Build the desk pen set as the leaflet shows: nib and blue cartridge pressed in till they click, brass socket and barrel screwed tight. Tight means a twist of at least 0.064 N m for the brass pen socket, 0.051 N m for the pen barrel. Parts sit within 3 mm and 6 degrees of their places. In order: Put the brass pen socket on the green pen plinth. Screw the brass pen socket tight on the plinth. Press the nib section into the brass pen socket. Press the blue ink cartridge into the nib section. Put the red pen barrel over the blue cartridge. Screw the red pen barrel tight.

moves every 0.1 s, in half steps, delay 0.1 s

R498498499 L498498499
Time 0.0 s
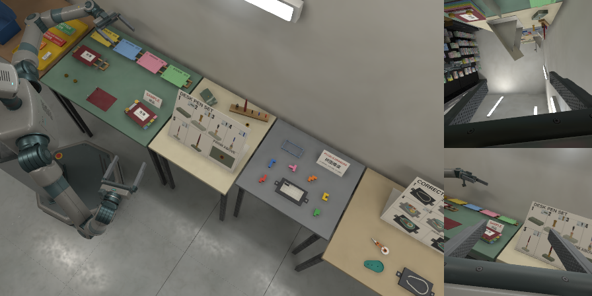C566 R400873404529507596595488472128e340942342 L372871583572507431569502573128e241885616

R498496499 L499496497
R498490499e500490500 L499488497e502492501
R499478497e499480502 L497478497e502480501
R499466497e499468502 L496466499e500468500
R497456497e499458502 L496454499e502458501
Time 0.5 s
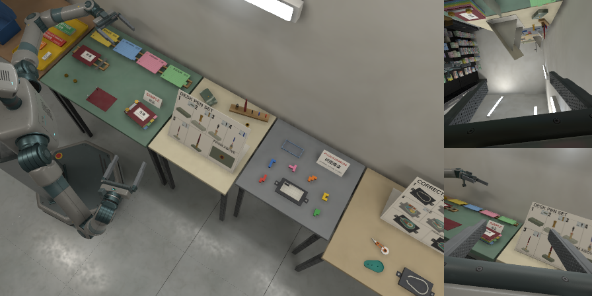C566 R400871404528507596595489472128e340940342 L372869582572507431569503572128e241884616

R498446499e503448499 L498444499e504452501
R498436499e506440496 L498434499e504446501
R498436499e506440496 L499436497e504444501
R499440497e503444499 L499440497e502446501
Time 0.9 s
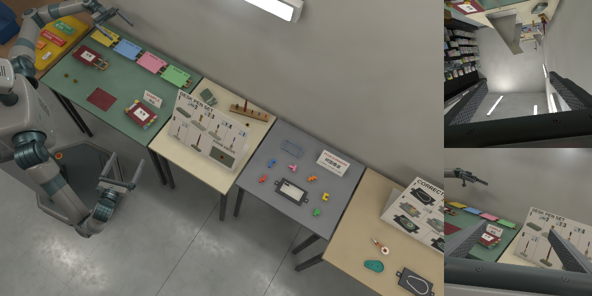C566 R400862404528507596595489472128e341932342 L372860583572507431569503572128e241875616

R499442497e503446499 L499442497e502448501
R499446497e502448501 L498446499e503452499
R498446499e502448501 L496446499e502452501
R498450499e499450502 L496450499e503452499
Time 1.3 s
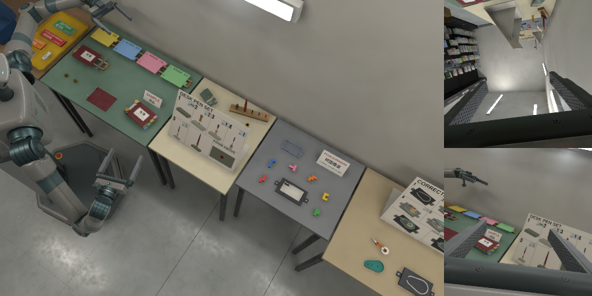C566 R400852404528507596595489472128e341922341 L372850582572507431569502573128e242865616

R496448499e499450502 L496446499e502450501
R497450497e499450502 L499448497e503450499
R499446497e500448500 L499446497e504450501
R499446497e502448501 L499446497e504450500
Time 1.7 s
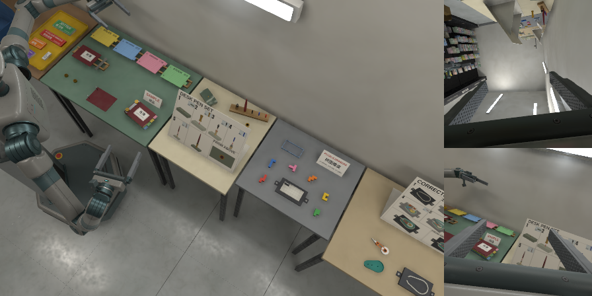C566 R400843404528507596595489472128e341913342 L372841583572507431569502572128e241857616

R498448499e500448500 L498446499e503450499
R498448499e499450502 L496446499e502450501
R498448499e499448502 L496446499e502450501
R498444499e502446501 L496444499e503450499
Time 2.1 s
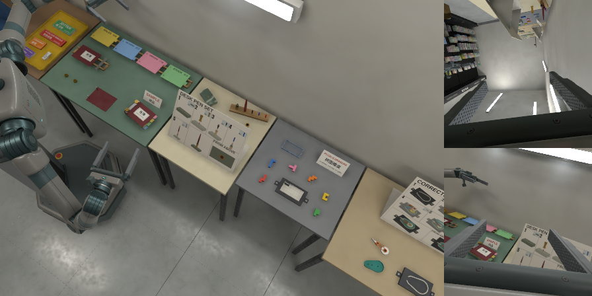C566 R400834404528507596595489472128e341904341 L372832583572507431569503572128e241847616

R497444497e502446501 L499444497e504448500
R497444497e502446501 L499446497e504450500
R499446497e502448501 L499446497e502448501
R498448499e500450500 L496448499e502450501
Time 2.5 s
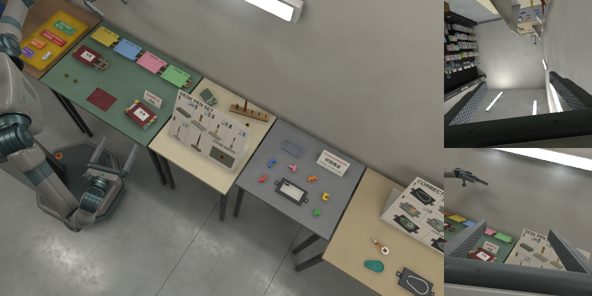C566 R400825404529507596595489472128e341895341 L372823582572507431569503572128e242838616

R498450499e499452502 L496450499e502452501
R496454499e497454503 L496452499e503456499
R499462497e493458508 L498460499e503458499
R499472497e493470506 L499470497e503468499
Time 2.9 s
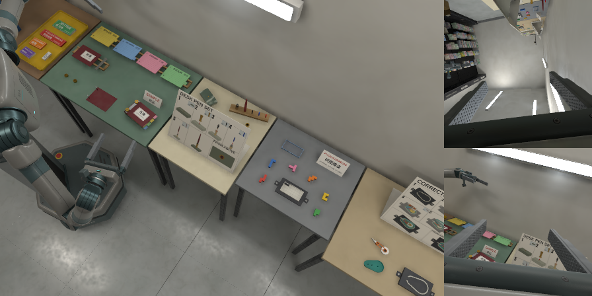C566 R400816404528507596595489472128e341886342 L372814583572507431569502572128e241829616

R499484497
hold
hold
hold
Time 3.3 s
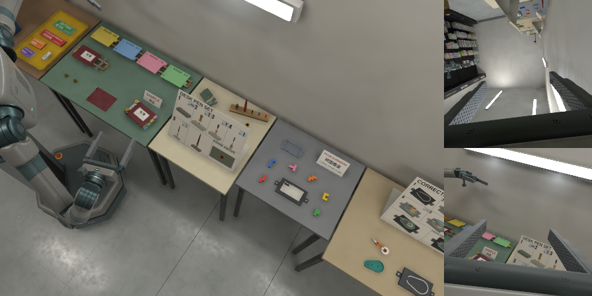C566 R400813404529507596595489472128e340882342 L372811582572507431569503572128e241825616

L496496499 B500499500
B502497500
B506492500
B509487500
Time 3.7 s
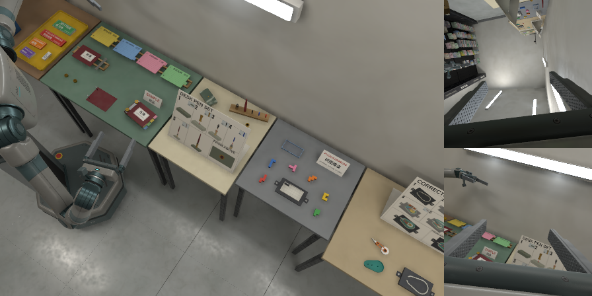C566 R400813404528507596595488472128e340882342 L372811582572507431569502572128e242825615

B512482500
B515477500
B518472500
B521468500
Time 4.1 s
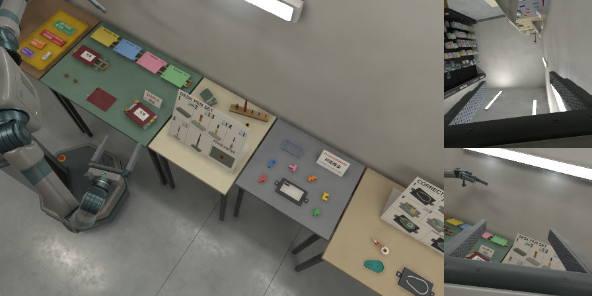C566 R408813398529507596595488472128e348882336 L379811577572507431569503572128e249825610

B524465500
B526461500
B528457499
B530454499
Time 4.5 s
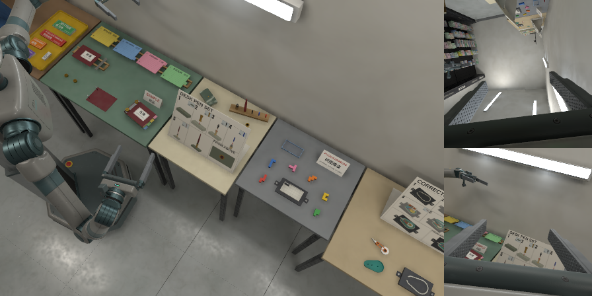C566 R422813387529507596595488472128e362882325 L394811566572507431569503573128e264825599

B533451500
B535448500
B536445500
B537444500
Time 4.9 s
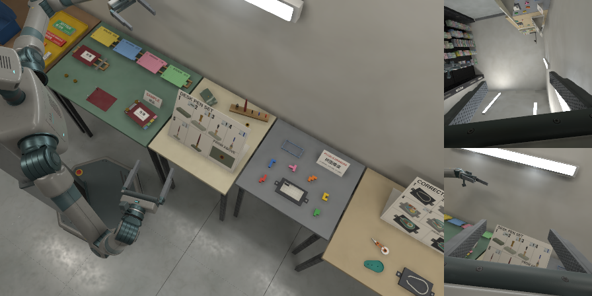C566 R443813371529507596595488472128e383882310 L415811550572507431569502572128e284825583

B539442500
B540441499
B540439499
B540439500
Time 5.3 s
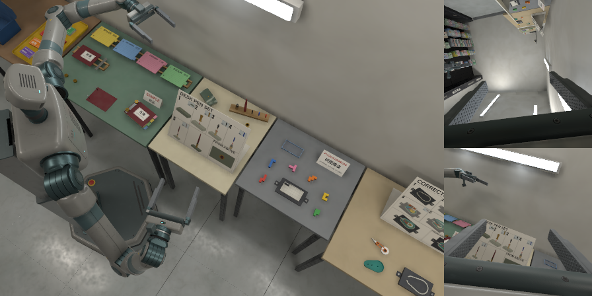C566 R467813353529507596595488472128e407882291 L439811532572507431569502572128e309825565

B540439500
B540439500
B540440500
B540441500
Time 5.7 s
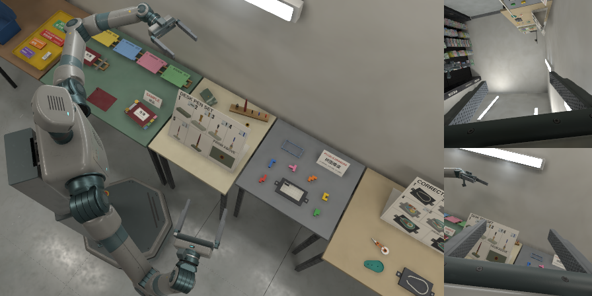C566 R493813333529507596595489472128e432882271 L465811512572507431569502572128e334825545

B539442499
B537443499
B536446500
B534449500
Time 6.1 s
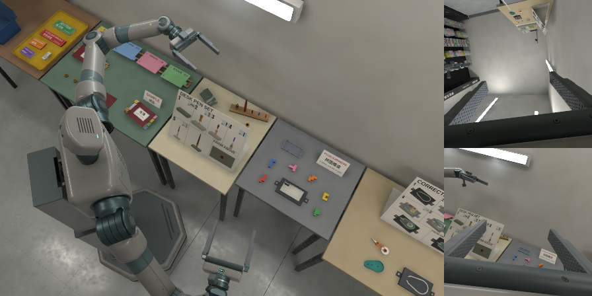C566 R514813316529507595595489472128e457882253 L487811495572507431569503572128e359825527

B532451500
B530454500
B529458500
B526461499
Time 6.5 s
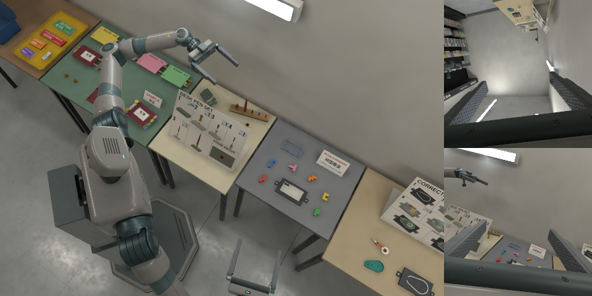C566 R538813298529507595595489472128e477882237 L510811477572507431569502572128e379825511

B523465500
B520469500
B518474500
B515478500
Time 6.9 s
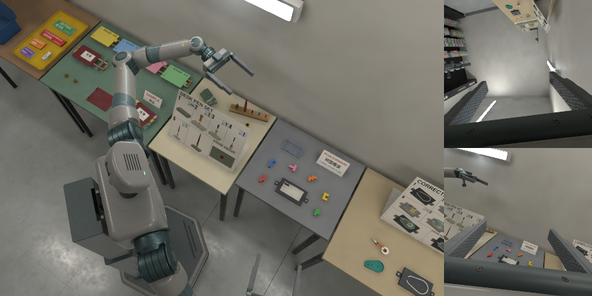C566 R552813287529507595595489472128e492882225 L524811466572507431569503572128e394825499

B511483500
B508487500
B505492500
hold
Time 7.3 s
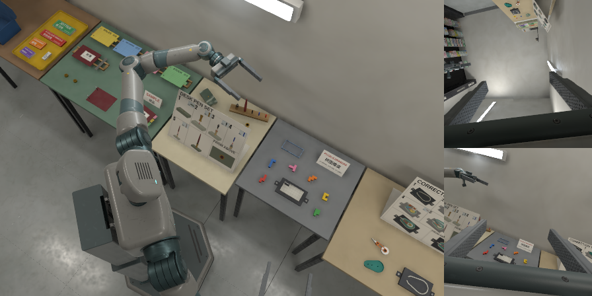C566 R561813280529507595595489472128e500882219 L533811459572507431569503572128e402825494

hold
hold
Le504496501
Le501478504
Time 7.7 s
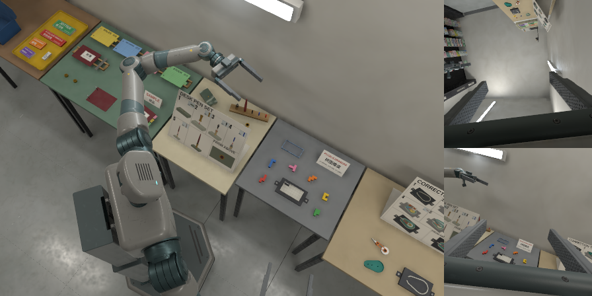C566 R561813280529507595595488472128e500882219 L533811459572507431569502572128e403825493

Le495462507
Le495458507
Le494458506
Le496462505
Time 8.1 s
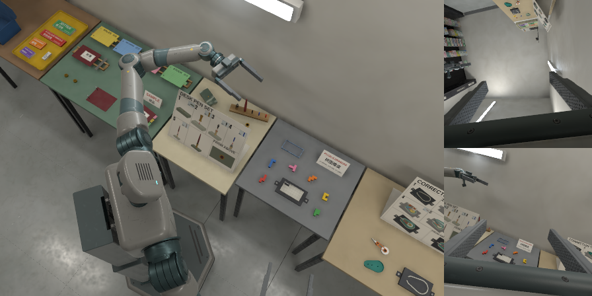C566 R561813280529507595595489472128e500882219 L534811459572507431569503572128e402820494

Le501468504
Le497472503
Le503476503
hold
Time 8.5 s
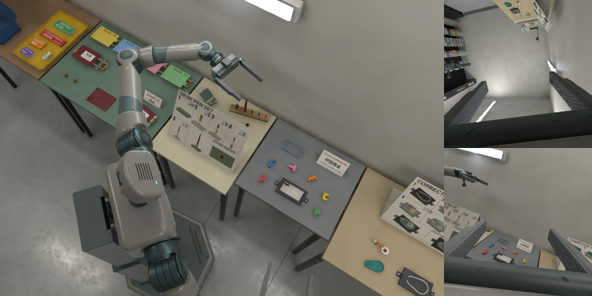C566 R561813280529507595595489472128e500882219 L534811459572507431569503572128e401813495

Le501480503
hold
Le501482503
hold
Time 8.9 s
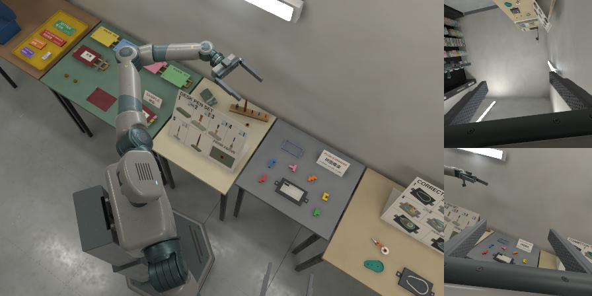C566 R561813280529507595595489472128e500882219 L533811459572507431569503572128e401809495

Le503484503
hold
Le503486503
hold
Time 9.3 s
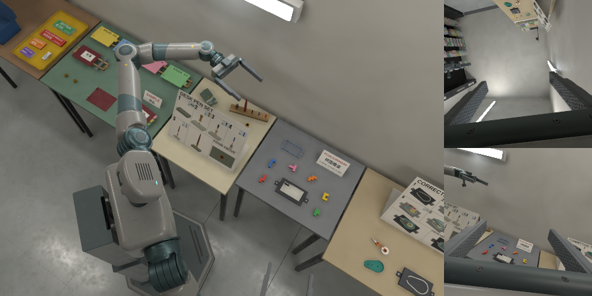C566 R561813280529507595595489472128e500882219 L533811459572507431569502572128e400807495

Re500502500 Le504486501
hold
hold
Re502500501 Le504490501
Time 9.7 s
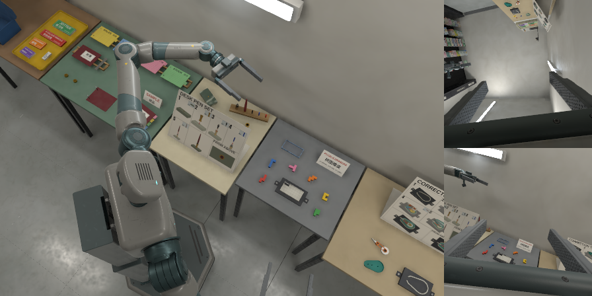C566 R561813280529507595595489472128e500882219 L533811459572507431569502572128e400805495

hold
hold
hold
hold
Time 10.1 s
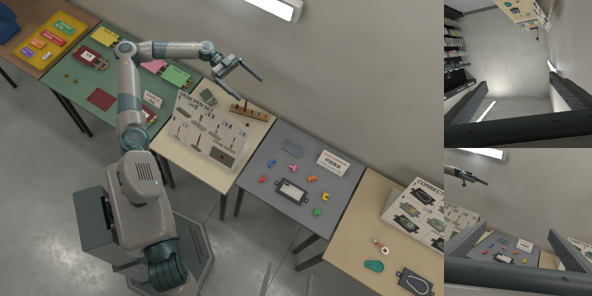C566 R561813280529507595595489472128e500882219 L533811459572507431569502572128e400803495

hold
L498502499499498502500
L500508500500494506500
L503520503497488514500
L504530506497482520500
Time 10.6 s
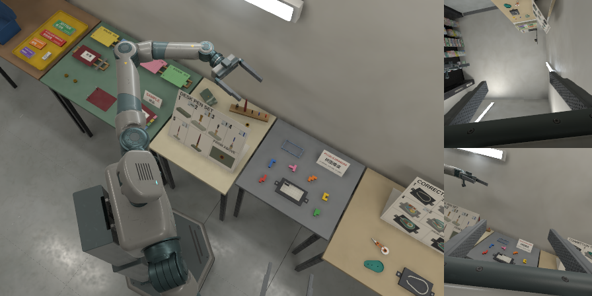C566 R561813280529507595595489472128e500882219 L534812459573508432568504573128e400803495

L505542508495478526500
L507550511495474530500
L506554513495472532500
L506556513495470532500
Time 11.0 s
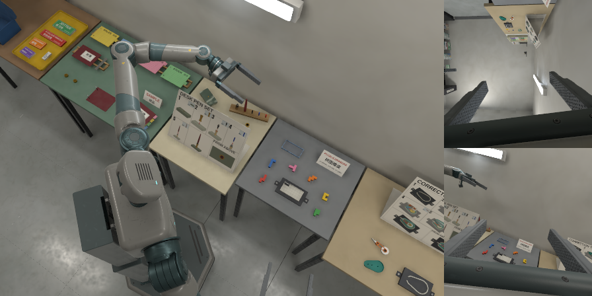C566 R561813280529507595595489472128e500882219 L535820461579519442555517582128e397803495

L506554513495470532500
L506554513494470534497
L505554515494470534500
L503556514494470534500
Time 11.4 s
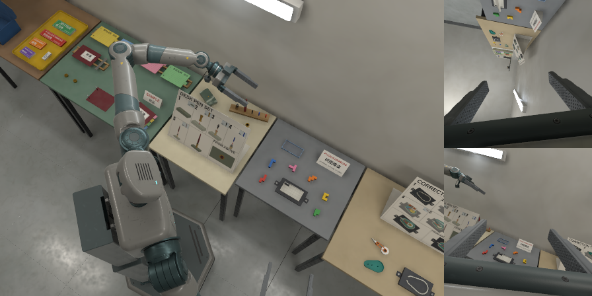C566 R561813280529507595595489472128e500882219 L536830464583533456536529589125e395803494

L504556512494470534500
L503556514494470534500
L502556513494470534500
L501556515494470534500
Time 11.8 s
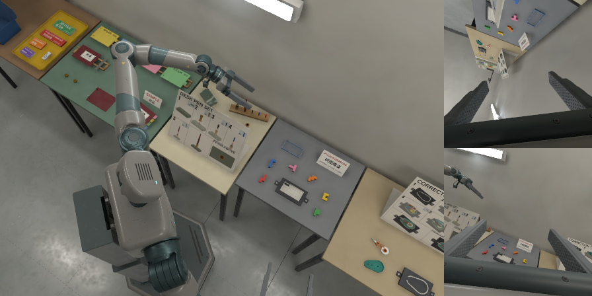C566 R561813280529507595595489472128e500882219 L537840466581549469513537592125e397803495

L502556513496470535500
L502556513496468535500
L499556515494468534500
L499554515494468534500e552500508
